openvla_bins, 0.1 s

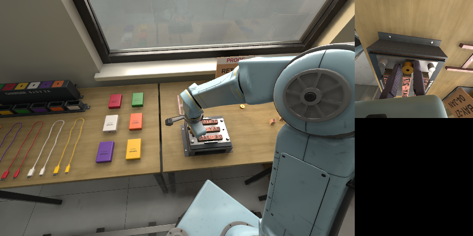R 57 46 630, 0 56 83, -44 -74 51, 27. Base. Camera 628, 0 -57 -82

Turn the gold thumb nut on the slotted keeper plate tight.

127 130 127 128 111 104 67 128 128 128
